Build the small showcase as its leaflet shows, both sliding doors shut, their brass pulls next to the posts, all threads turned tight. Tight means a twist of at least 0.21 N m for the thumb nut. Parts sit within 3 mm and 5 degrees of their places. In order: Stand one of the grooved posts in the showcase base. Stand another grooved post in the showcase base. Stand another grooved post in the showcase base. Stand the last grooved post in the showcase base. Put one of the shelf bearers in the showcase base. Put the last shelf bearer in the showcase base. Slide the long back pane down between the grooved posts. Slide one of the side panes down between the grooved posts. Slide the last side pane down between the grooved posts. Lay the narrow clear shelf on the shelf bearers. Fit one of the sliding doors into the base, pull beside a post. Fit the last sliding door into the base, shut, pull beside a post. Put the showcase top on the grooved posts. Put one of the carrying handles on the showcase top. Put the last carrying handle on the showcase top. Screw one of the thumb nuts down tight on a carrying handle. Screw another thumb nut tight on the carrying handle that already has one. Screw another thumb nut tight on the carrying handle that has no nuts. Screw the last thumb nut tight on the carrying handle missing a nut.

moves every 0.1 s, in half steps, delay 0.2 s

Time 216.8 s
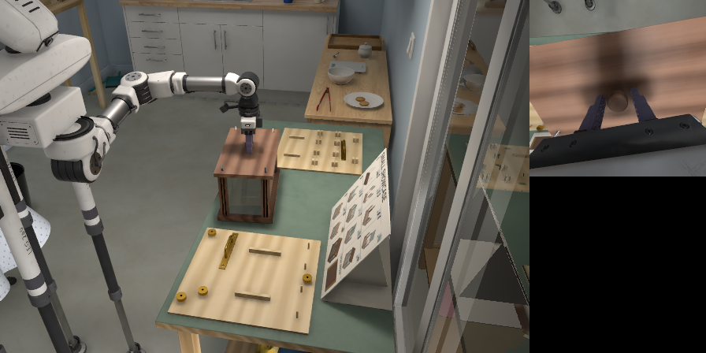C533 R486692585500600500503500600046e396637591

R497448488500494500500
R492438470500484500494
R487462441500468500500
R481496415500454500500
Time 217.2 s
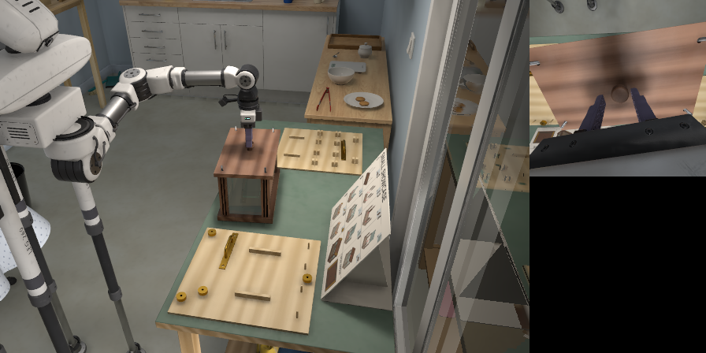C533 R486684584500600500499500600046e396634591

R481516403500450500500
R481522401500448500500
R479524401498448500500
R479522401498448500500
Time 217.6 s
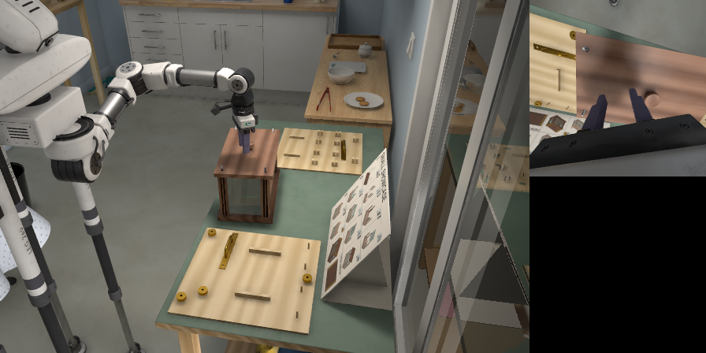C533 R482683565500600501466500594040e394628589

R479520401500446500500
R481522401500446500500e525488489
R481522401498448498500e534520496
R481522401498448498500e538518494
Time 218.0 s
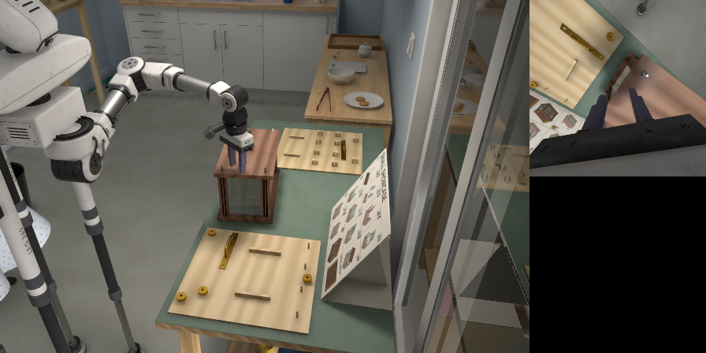C533 R477688543500600500432500573040e397624587

R481528405498448500500e545498481
R481536407500450500500e549490475
R484556421500458500500
R487574439498466500500
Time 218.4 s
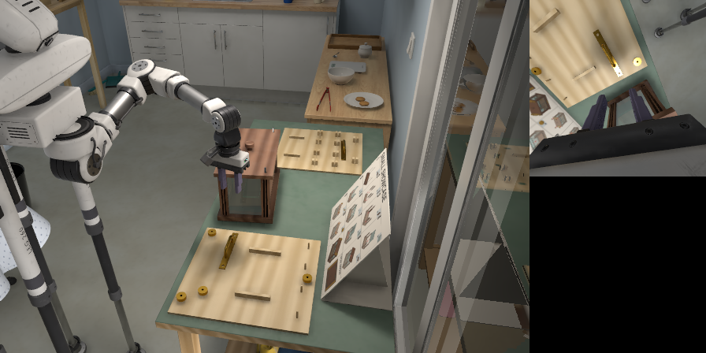C533 R473694522501600499409501542040e405625585

R492588460498478500500
R497594480500490500500
R498588492
R498574498
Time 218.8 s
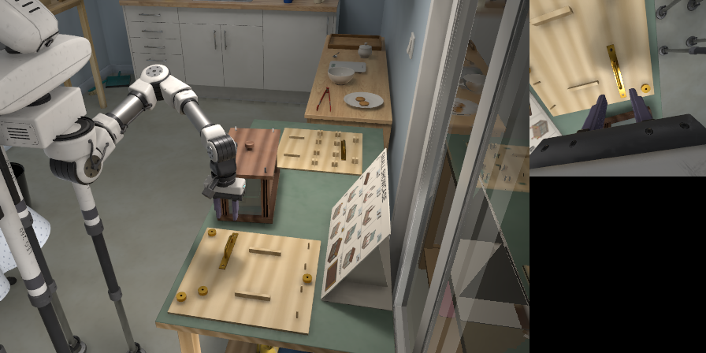C533 R470711510501600499402501521040e416628580

R500552500
R500534502
R500516502
hold
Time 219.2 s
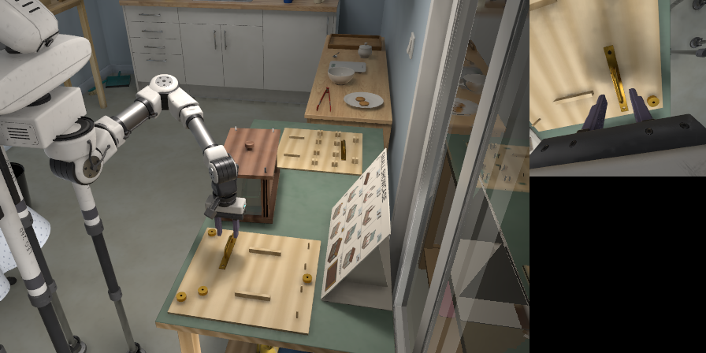C533 R470725509500600500402500521040e421636580

hold
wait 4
R500510500
R500522500
R500530498
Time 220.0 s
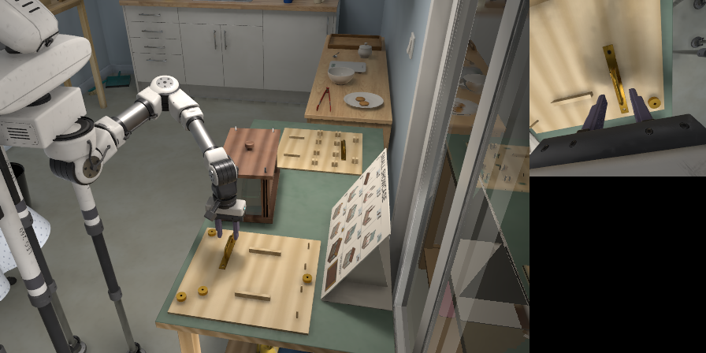C533 R470727509501600499402501521040e421637580

R500532498500498500500
R500528500
R500520500
hold
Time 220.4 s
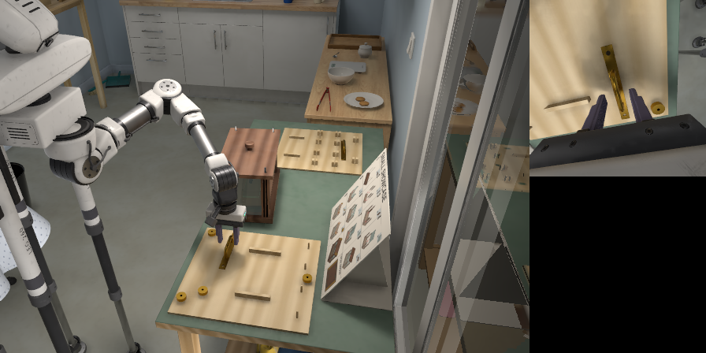C533 R470733509500600499402500521040e422640580

R500502500
R500500500500500500460
hold
hold
hold
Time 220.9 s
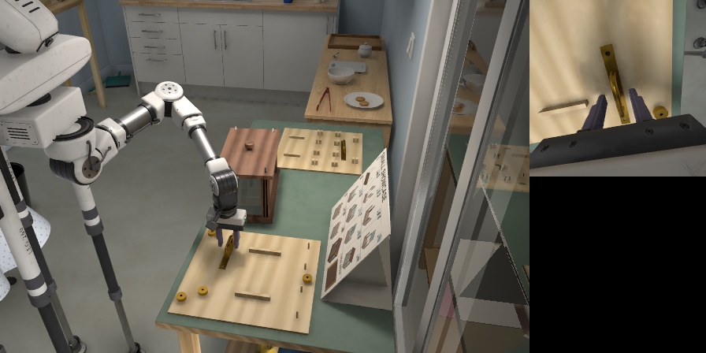C533 R470735509500600499402501520040e423642580

hold
hold
hold
hold
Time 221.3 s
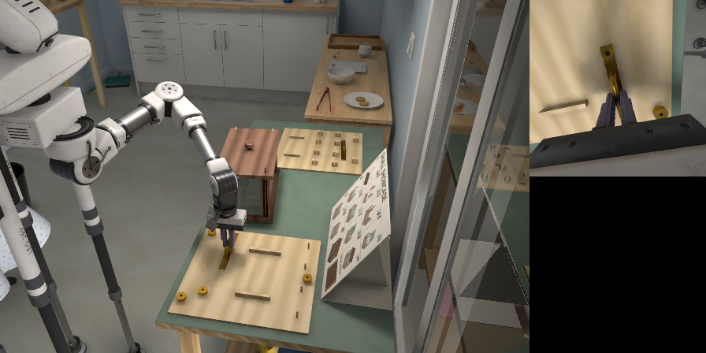C533 R469735509500600499402500520010e423642580

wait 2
R500484500
R500464500
R500436500e482470507
R500416500
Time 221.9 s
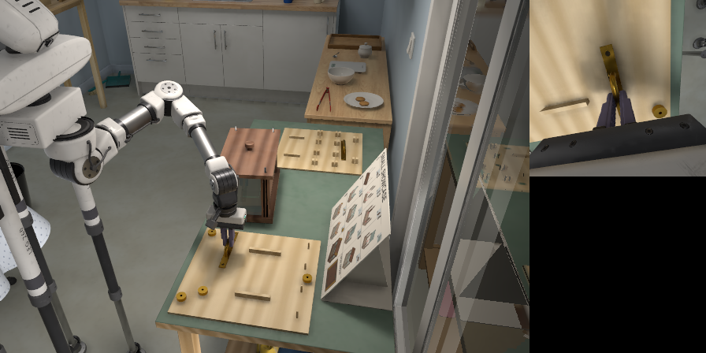C533 R470733509500600499402501520009e423641580

R500402500
R500398502500502500500
R500396504498506500500
R503398512498512500500
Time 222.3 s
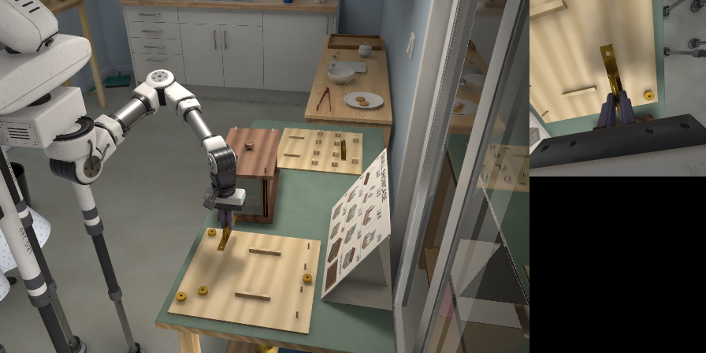C533 R470714509501600499402501520009e419632580

R508406528500528500500
R513416545500546500500
R517438557500558500500e469510520
R519458563500564500500
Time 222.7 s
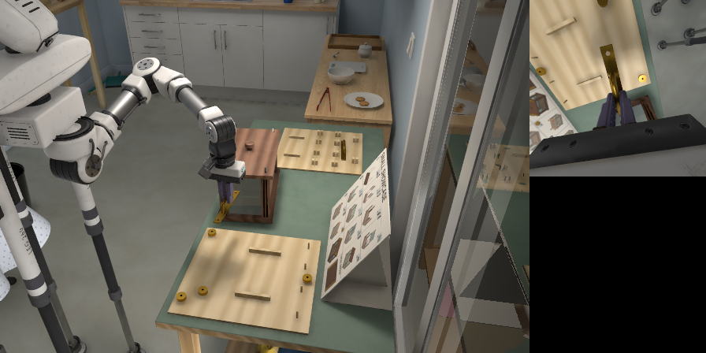C533 R471692514501600499407502536009e411623581

R520470567502568500500
R520472567502570500500
R518474567500570500500
R518474567500568500500
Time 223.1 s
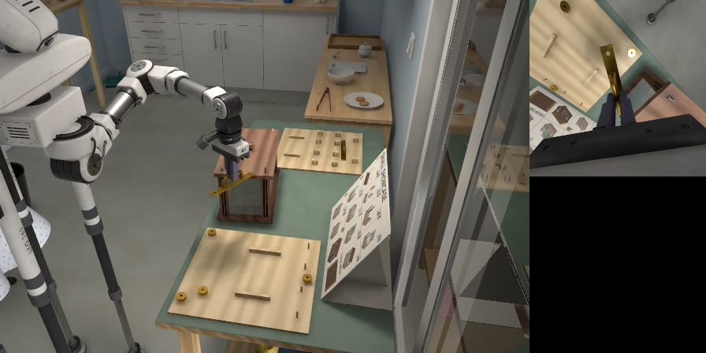C533 R475683528501600499435502576009e405626585

R520474567502568500500
R519476563502566500500
R515490555500560500500
R513504545500548500500
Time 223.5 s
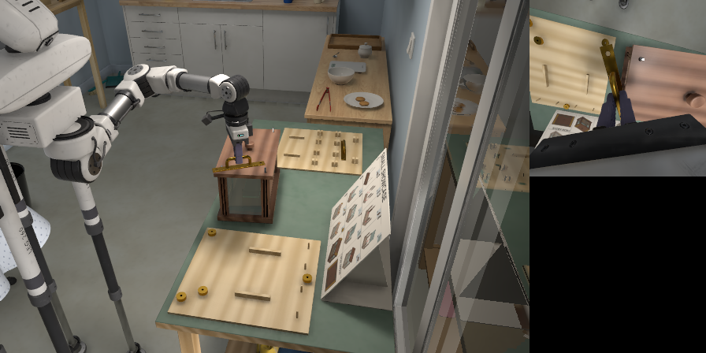C533 R480678543501600499481501598009e401630588

R510516528500528500500
R503522510502512500500
R500514502
R500504500
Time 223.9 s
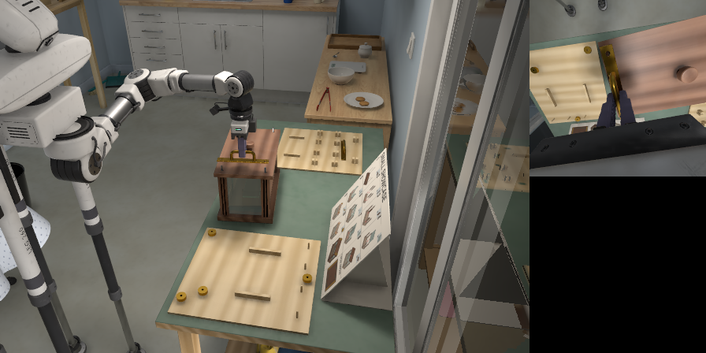C533 R482679551500600499510501599009e401634589

hold
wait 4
R500502500
R500504500498500498500
R500506500
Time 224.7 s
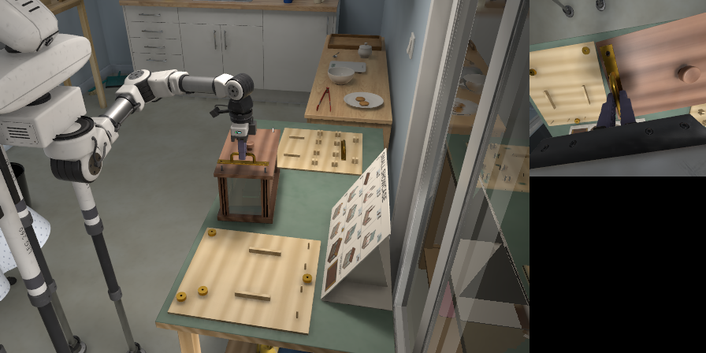C533 R482681551500600500511500599009e401635589

R500506498
R500506498
R500506498500500498500
R500506500
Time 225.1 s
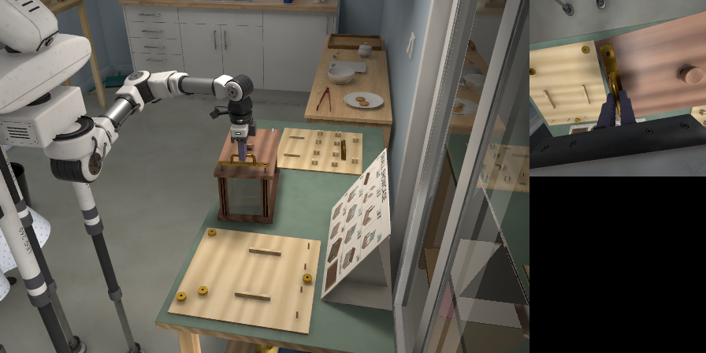C533 R482682551501600499511501599009e400636590

R500508502
R500508500
R500508500
hold
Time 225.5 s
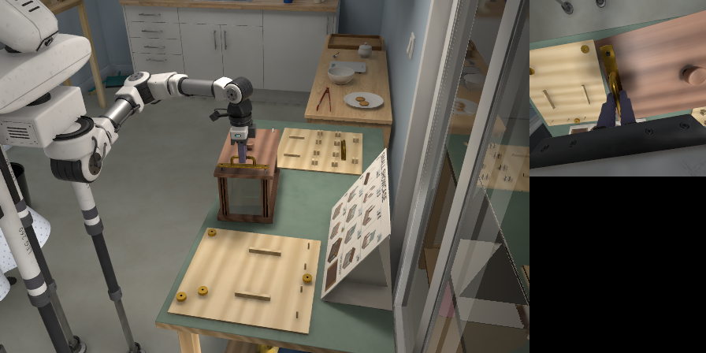C533 R482684551502600499511501599009e400637590

hold
hold
R500506500502500500500
R500514500504500502500
R498516498
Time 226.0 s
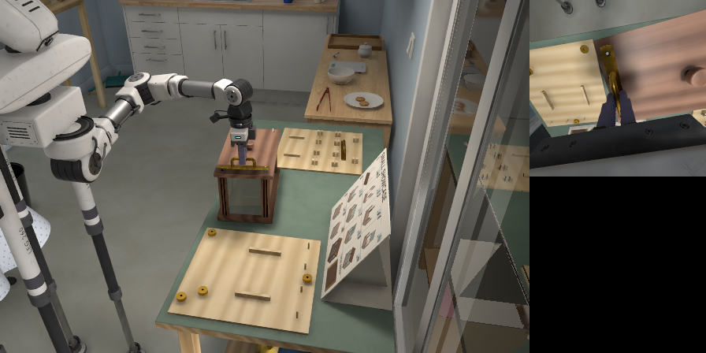C533 R482685551502600499511501599009e400638590

R498512498
R500506500
hold
hold
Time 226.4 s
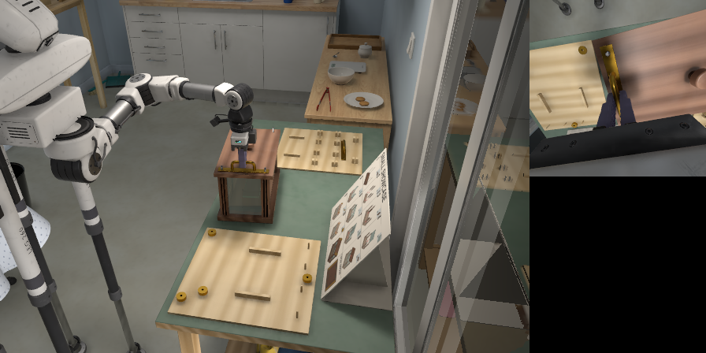C533 R482688550501600500511499599009e400638590

R500502500500500500515
hold
hold
hold
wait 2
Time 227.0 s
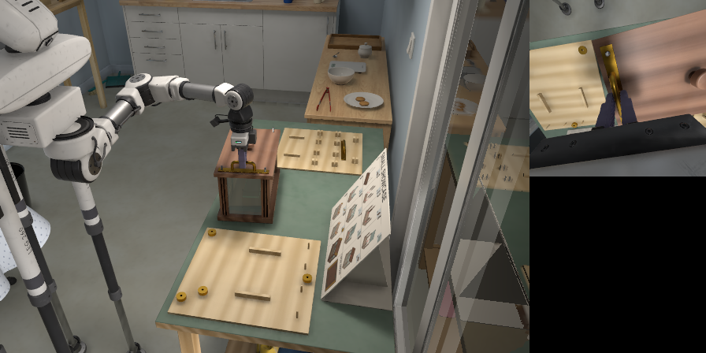C533 R482688550501600500511500599012e400638590

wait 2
R500486502
R500470500
R500454500
R500446500
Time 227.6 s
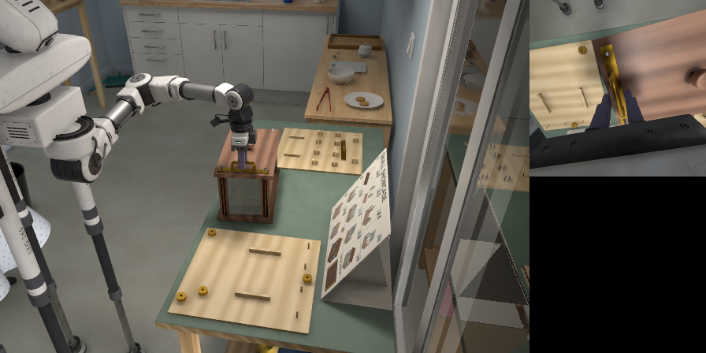C533 R482687550501600500511499599024e400638590

R500456500
R500470500
R500486500
hold
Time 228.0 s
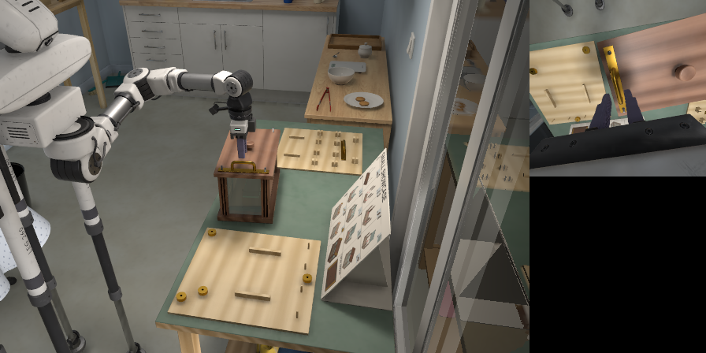C533 R482677550501600500511499599024e400633589

hold
R500500500
B500501500
B500504500
B501507500
B501510500
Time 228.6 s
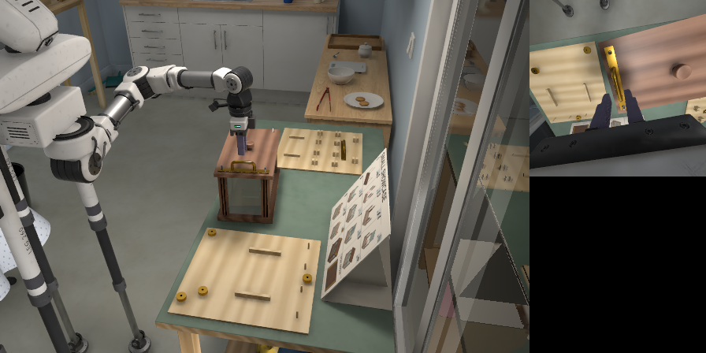C533 R482675551501600500511499599024e400632589

B501513499
B501516499
B501518500
B502520500
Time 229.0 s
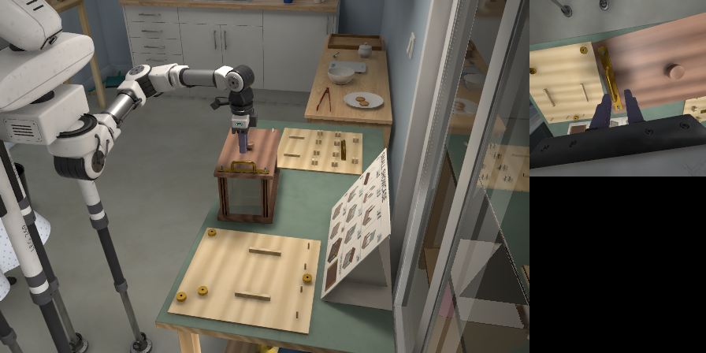C533 R483675554501600500511499599024e402632593

B502523499
B502525499
B502528499
B503530499
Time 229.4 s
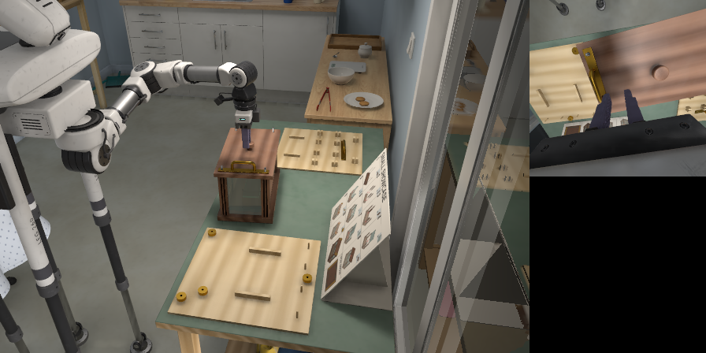C533 R485675563501600501511499599024e404632601

B503532499
B503534499
B503536499
B503538499
